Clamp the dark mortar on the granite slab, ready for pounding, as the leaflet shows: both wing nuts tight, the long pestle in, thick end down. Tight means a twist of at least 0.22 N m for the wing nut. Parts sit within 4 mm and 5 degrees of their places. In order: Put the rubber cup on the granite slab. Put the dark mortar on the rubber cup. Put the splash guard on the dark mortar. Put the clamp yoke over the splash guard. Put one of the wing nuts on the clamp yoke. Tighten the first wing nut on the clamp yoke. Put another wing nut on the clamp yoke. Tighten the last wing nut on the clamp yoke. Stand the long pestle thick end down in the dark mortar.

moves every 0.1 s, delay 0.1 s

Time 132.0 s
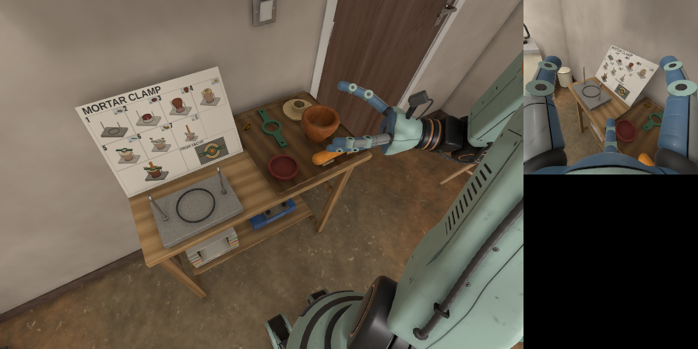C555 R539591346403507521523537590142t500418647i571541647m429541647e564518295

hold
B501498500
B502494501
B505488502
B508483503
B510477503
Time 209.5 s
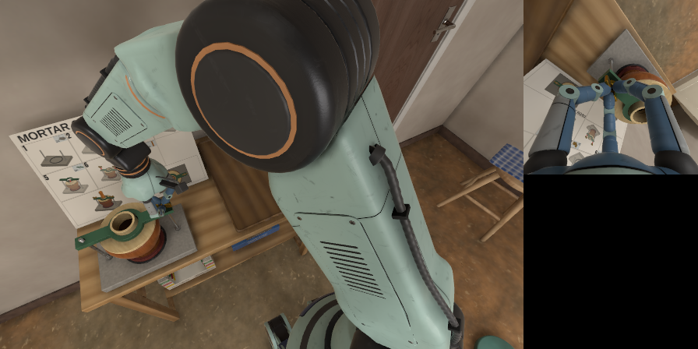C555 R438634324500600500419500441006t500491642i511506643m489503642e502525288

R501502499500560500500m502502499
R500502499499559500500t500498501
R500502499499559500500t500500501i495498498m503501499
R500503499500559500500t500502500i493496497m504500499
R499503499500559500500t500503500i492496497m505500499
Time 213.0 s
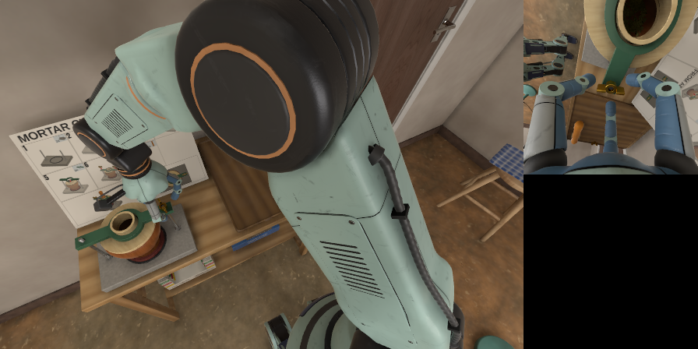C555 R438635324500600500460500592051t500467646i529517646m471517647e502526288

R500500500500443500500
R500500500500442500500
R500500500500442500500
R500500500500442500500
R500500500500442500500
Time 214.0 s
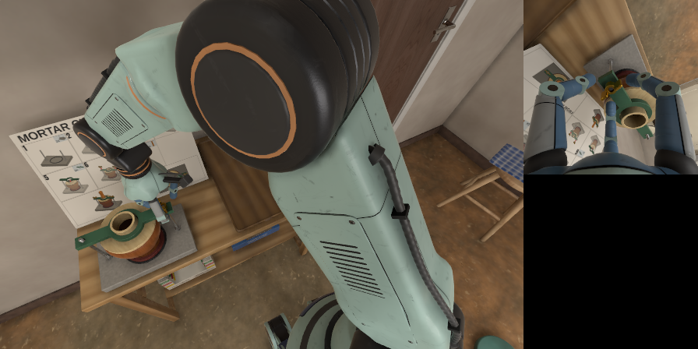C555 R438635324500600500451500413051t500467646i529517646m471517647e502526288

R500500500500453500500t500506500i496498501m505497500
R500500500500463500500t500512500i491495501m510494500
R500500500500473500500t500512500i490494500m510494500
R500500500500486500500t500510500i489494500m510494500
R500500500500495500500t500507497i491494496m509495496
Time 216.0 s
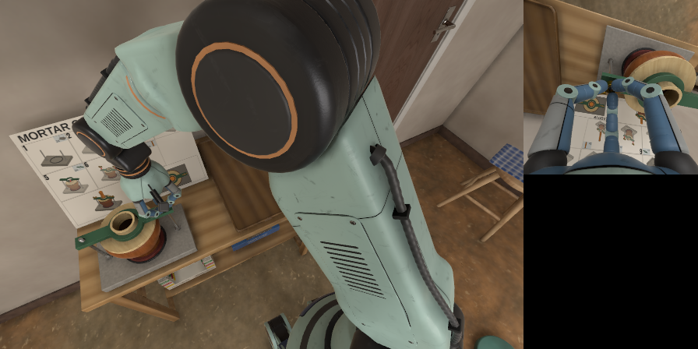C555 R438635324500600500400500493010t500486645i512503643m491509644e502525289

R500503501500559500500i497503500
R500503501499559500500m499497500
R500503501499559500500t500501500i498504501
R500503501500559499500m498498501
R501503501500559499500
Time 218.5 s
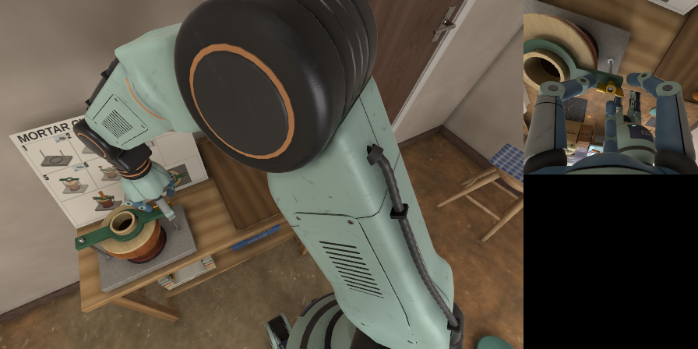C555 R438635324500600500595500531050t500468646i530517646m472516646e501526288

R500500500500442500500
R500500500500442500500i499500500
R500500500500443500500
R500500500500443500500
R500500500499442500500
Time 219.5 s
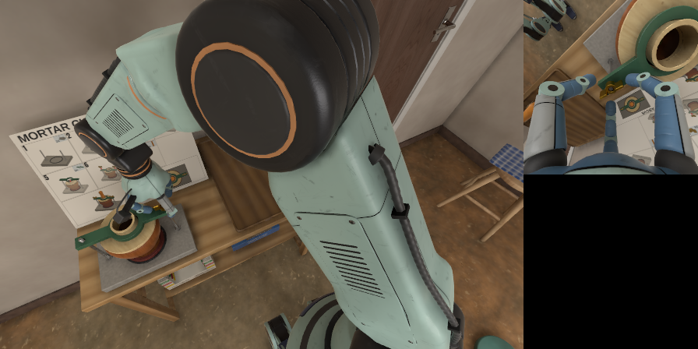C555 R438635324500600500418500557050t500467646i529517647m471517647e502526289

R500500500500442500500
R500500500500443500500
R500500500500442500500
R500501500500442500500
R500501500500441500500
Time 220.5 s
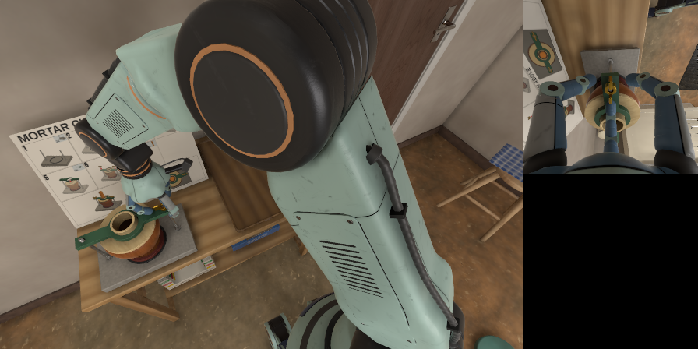C555 R438636324500600500496500400049t500468646i528517647m472517647e501526289

R500501500500479500500t500512500i489494500m512493499
R500501500500491500500t500501498i497498498m505497497
Rt500506495i490494493m513492492
Rt500520490i476486485m526484484
Rt500525488i472484481m530481479
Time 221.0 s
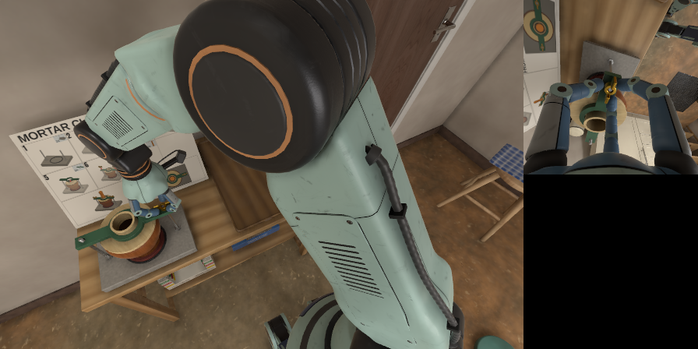C555 R438636324500600500522500402018t500482643i514508643m486510644e501526289

Rt500521490i476486484
R500501501500508500500t500518491i479487486m522484483
R499503501500521500500t500512493i481489486m520486485
R500503501499536500500t500509495i484491489m516488488
R500503502499549500500t500506497i487493492m512489491
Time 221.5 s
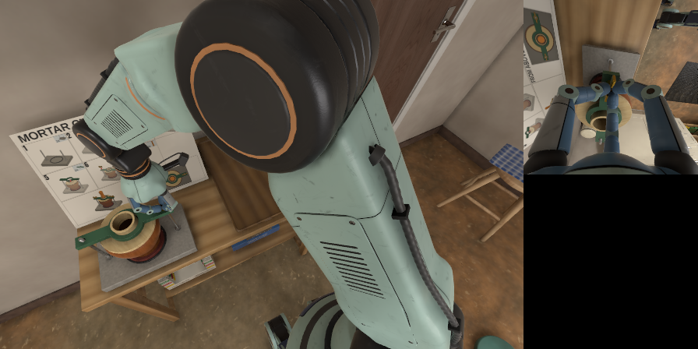C555 R438635324500600500501500400005t500490642i510505642m492508643e502525289

R500503502500556499500t500504498i490495494m510491493
R500503501500558499500t500503499i492496496m507492495
R501503501500559500500t500501500i493497497m506493496
R501503501500560500500t500501500i495498497m504494497
R501504501500559500500t500499500i496498498m503494497
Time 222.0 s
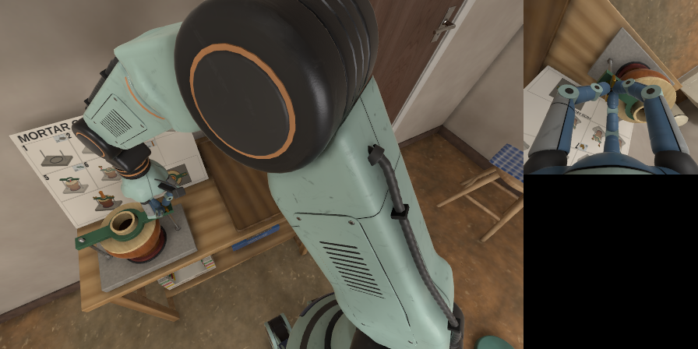C555 R438635324500600500413500451006t500490642i510505643m493508643e502526288

R501504501500559500500t500498501i497499499m501495498
R501504501499559500500t500497501i498500499m500496499
R502504500499559500500
R502504500500559499500t500498501i497500499m501496499
R502503500500559499500t500500501i496499499m502495498
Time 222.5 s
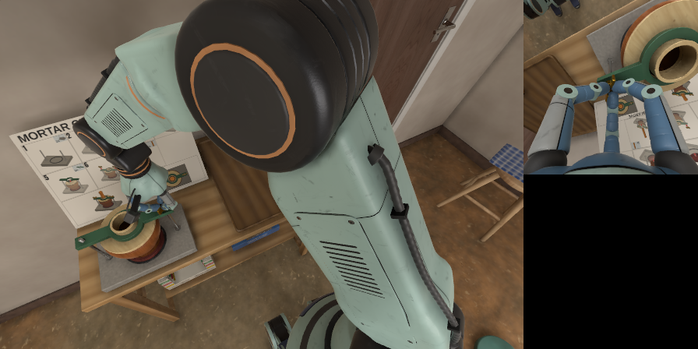C555 R438635324500600500417499556006t500490642i510505642m493508643e502526288

R501503499500559500500i494498498m504494498
R501504499500559500500t500501500m504494497
R501504499499559500500i495498498m503494498
R501504499499559500500t500499500i496499498m502495498
R500504499500559499500t500498501i498500499m501496499
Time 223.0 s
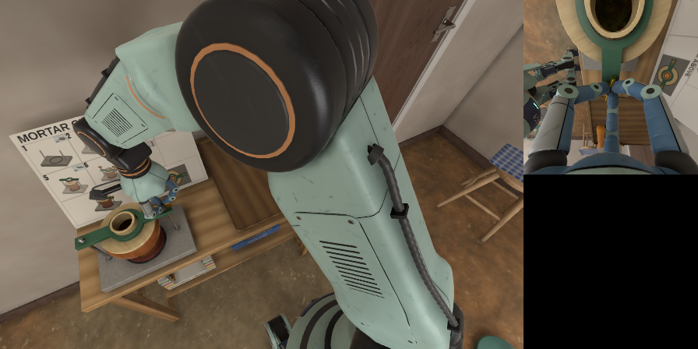C555 R438635325499600500513500599006t500489642i510505643m493508643e501526289

R500504499500559499500m500496499
R500504499500559500500i497500499m501496499
R499504499500559500500t500500501
R499504499500557500500i496499498m502495498
R499504499500553500500
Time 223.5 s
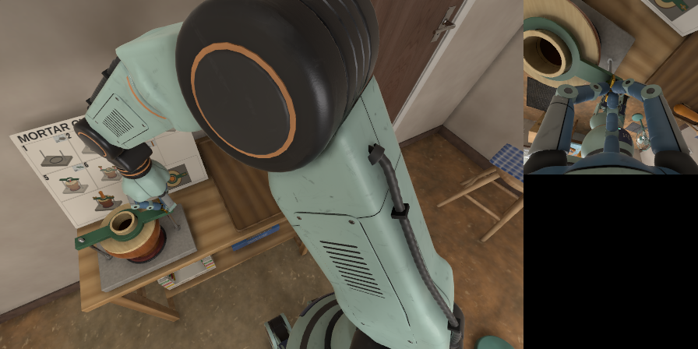C555 R438635325500600500594500533006t500489642i510505643m493508643e501526289

R499504500499544499500t500499501i497499499
R499504500499534499500t500498501m501496499
R499504500500523500500t500497502i499501500m499497500
R499504500500515500500t500489503i507505502m491501502
Rt500481504i515510503m482507503
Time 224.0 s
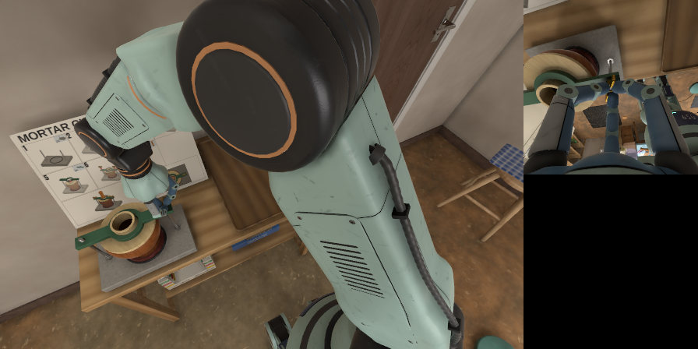C555 R438635324499600500595501469006t500489642i510505643m493508643e502526289

R499503501500499499500t500478505i518511504m480508504
R499502500500488500500t500484503m481507503
R499500499500477500500t500493500m488504501
R500500500500464500500t500498500m496501500
R500500500500451500500m501500500
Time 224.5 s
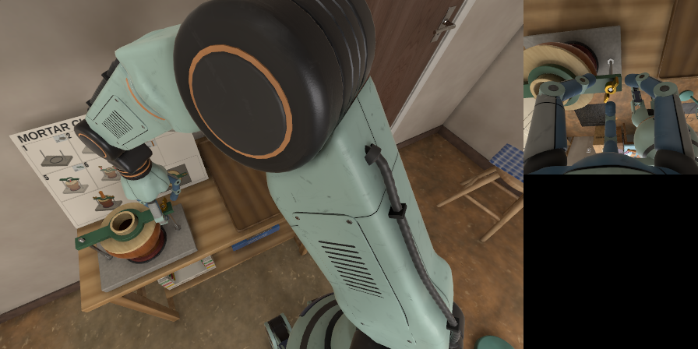C555 R438636324500600500600500491052t500466647i528516647m469517647e501526289

R500500500500444500500
R500500500500443501500
R500500500500443501500
R500500500500443500500
R500500500500441500500
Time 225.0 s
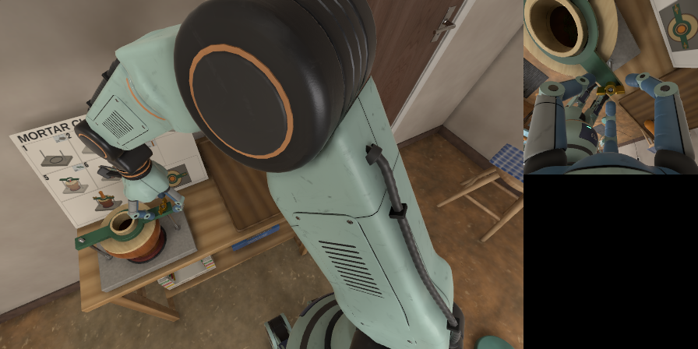C555 R438636324500600500556500583051t500467647i528516647m471517647e501526289

R500501500500441500500
R500500500500442500500
R500500500500442500500
R500500500500441500500
R500500500500443500500
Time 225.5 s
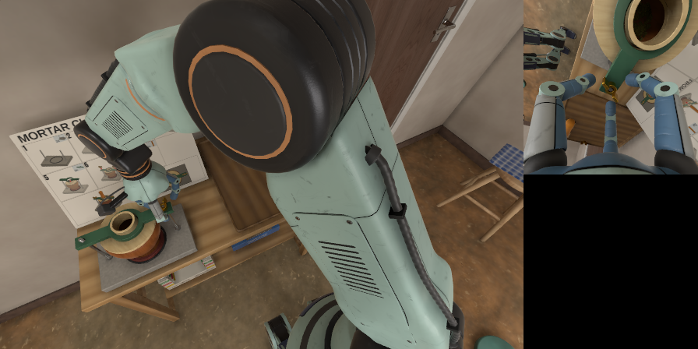C555 R438636324500600500450500587051t500467647i528516647m471517647e501526289

R500500500500443500500
R500500500500442500500
R500500500500442500500
R500500500500442500500
R500500500500442500500
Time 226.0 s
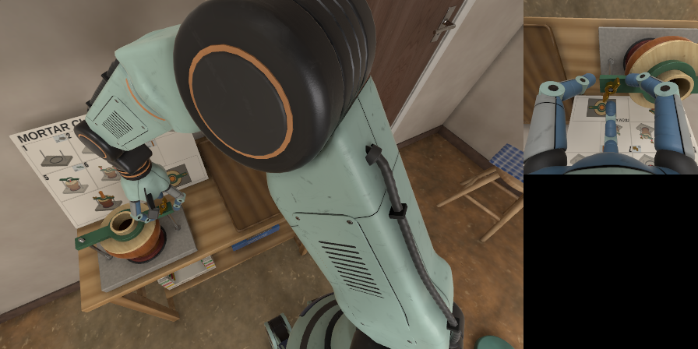C555 R438636324500600500400500495051t500467647i528516647m471517647e501526289

R500500500500442500500
R500500500500442500500
R500500500500441500500
R500500500500445500500
R500499500500449500500
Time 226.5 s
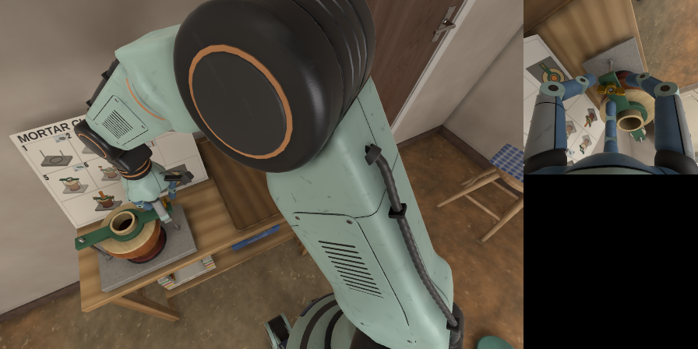C555 R438636324500600500460500408051t500467647i528516647m471517647e501526289

R500499500500457500500t500512500i490494500m511494500
R500499500500468500500
R500500500500479500500t500513500i489494500m511493500
R500500500500491500500t500503498i497499498m503498498
Rt500510494i489494493m511494493
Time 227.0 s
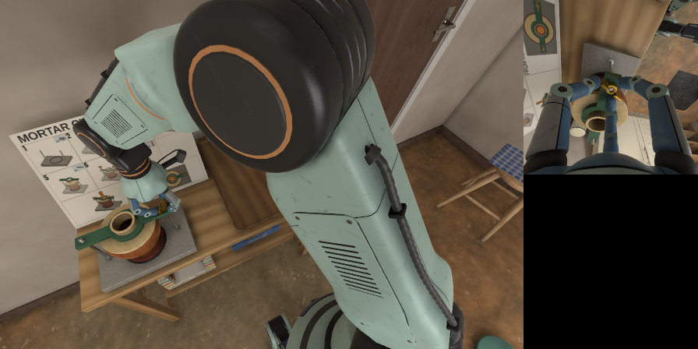C555 R438635324500600500522500402028t500476648i518511647m482511647e501526289

Rt500518490i481489487m519489487
R501500499t500522488i477486484m523487484
Rt500520490i479487486m521488485
R501501501500508500500
R501501501500521500500i478487485m521492486
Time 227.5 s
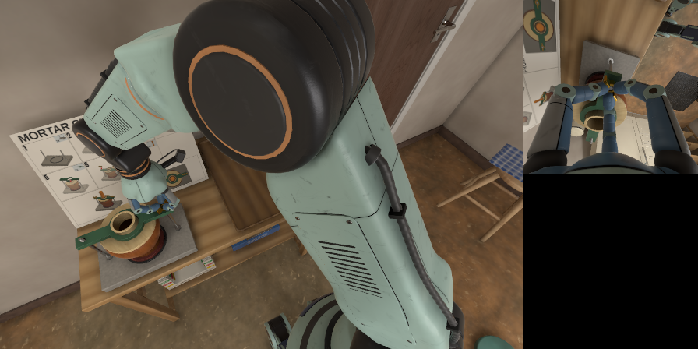C555 R438635324500600500521500402008t500488641i511507642m489502641e501526289

R502501500500536500500i479487485
R502501500500549500500t500512493i480487486m520492487
R502501500501556500500t500511494i481488487m519493488
R502501500501559500500t500510494i482489488m517494489
R502502500500559500500i483489489m516495490
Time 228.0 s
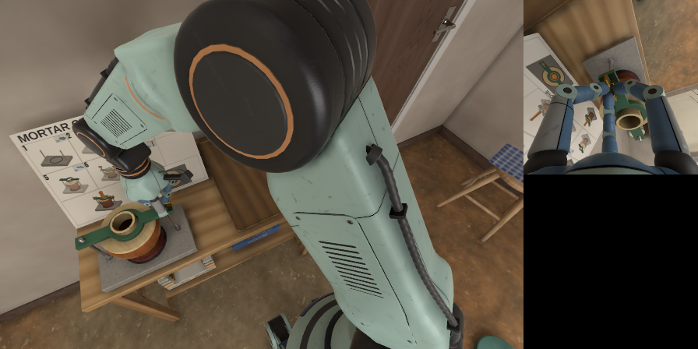C555 R438635324500600500443500418007t500489642i510507642m489502641e502526289

R502502500500559500500t500509495i485490489
R501502499500559499500t500508495i485490490m515496491
R501502499500559499500t500508496m514496492
R501502499500560499500i486491491
R501502499500560499500t500507496
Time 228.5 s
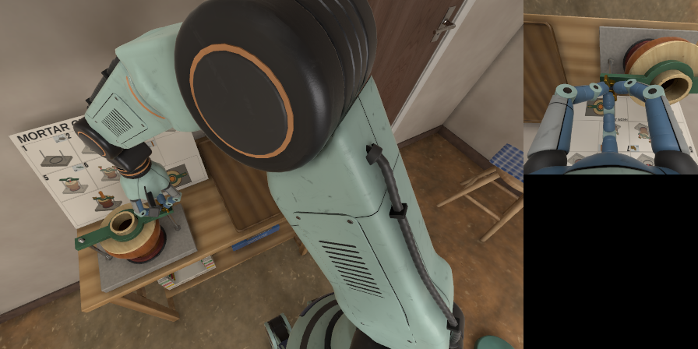C555 R438635324500600500401500515007t500489642i511507642m490502641e501526289

R500502499500559500500
R500502499500560500500i487491491m513496492
R500502499500560499500i487492492m512497493
R499502499500559499500
R499502499500559499500
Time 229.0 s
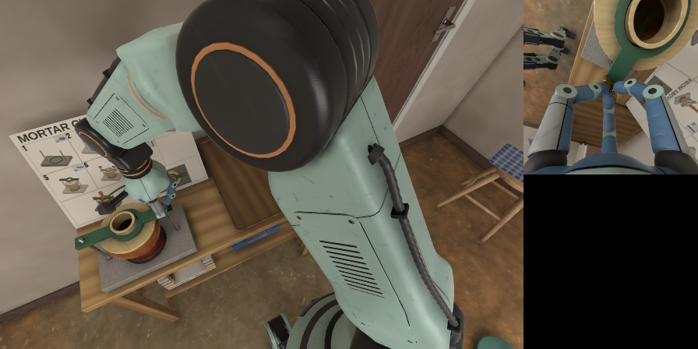C555 R438635324500600500469500595008t500488642i511507642m490502641e502526289

R499502500500559499500
R499502500500559499500
R499502500500560500500t500510496i485490491m515496492
R499502500500559500500
R499502501499559500500
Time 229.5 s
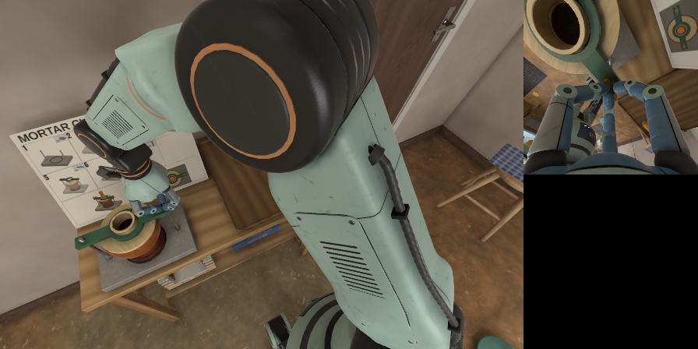C555 R438635324500600501572500570007t500489642i511507642m490502642e501526289

R499502501499557500500
R499502502500553500500t500508496i486491492m513496493
R500502502500545500500t500507497i488492494m511497495
R500502502500534500500t500506498i490493495m510498496
R500503502499522500500t500503499i495497498m505499498
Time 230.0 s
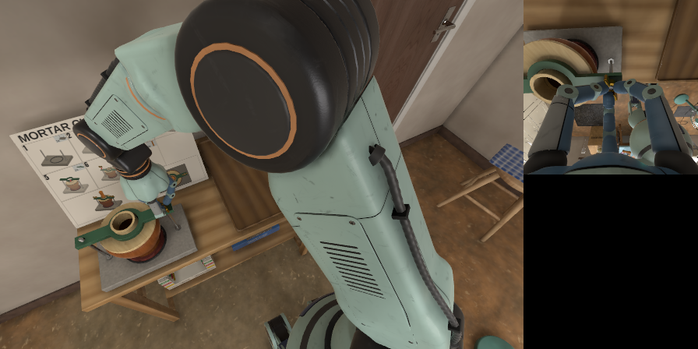C555 R438635324500600501599500483007t500488643i511507643m490502642e502525289

Rt500500499i500500499m500500499
Rt500498500i502501500m498501500
R501503502500501500500t500496500i504502500m496503500
Rt500491501i508504502m493506502
Rt500488502i512506503m490509503
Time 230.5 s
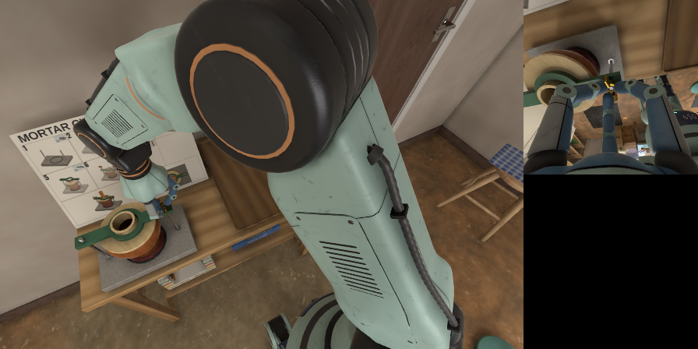C555 R438635324500600500596500471013t500485643i512508643m487503642e502526289

Rt500488503i509504503m490511504
Rt500494502i505502502m491510503
Rt500499501m496505502
Rm500500501
Rm502498500
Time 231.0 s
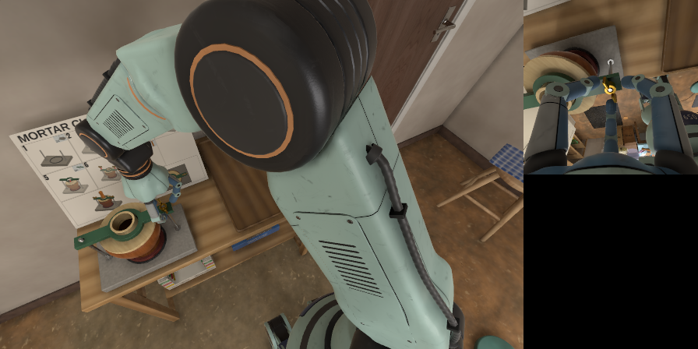C555 R438636324500600500595500470039t500474646i523513646m475515647e501526289

hold
hold
R500494499
R500487500
R502477502500499500500
